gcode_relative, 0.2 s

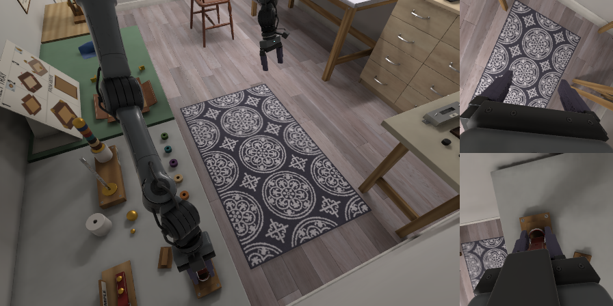R 389 -781 45, 23 -35 -91, -84 -54 -1, 35. L 515 183 75, 27 -25 -93, -66 -75 2, 94. Camera 491 -874 741, -11 58 -80, 99 17 -2

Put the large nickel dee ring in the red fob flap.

T1 G91 G1 X-0.1 Y-0.6 Z-3.8 A0.0 B0.0 C0.0 S45.7
